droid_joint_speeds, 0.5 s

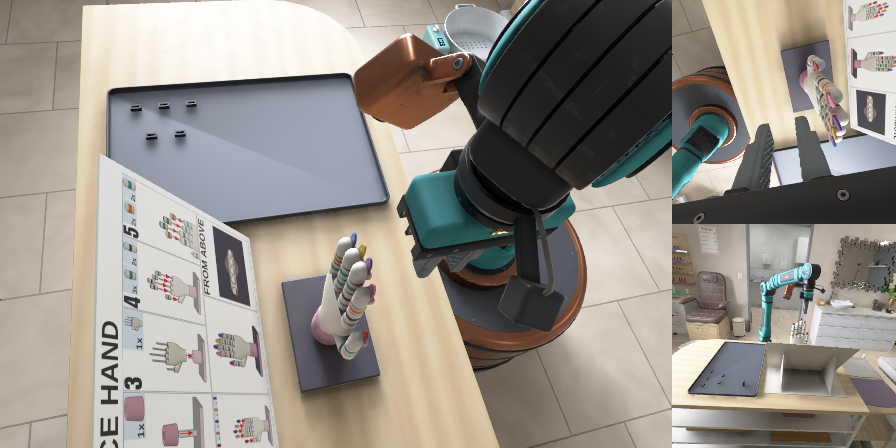R joints -28 -2 78 0 104 120, 542 260 325, 0 0 -100, 100 -3 0, 22. Camera 723 382 692, -23 -42 -88, -96 26 12

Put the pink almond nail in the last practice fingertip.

[-0.01, -0.03, 0.05, 0.00, -0.02, 0.01, 0.80]
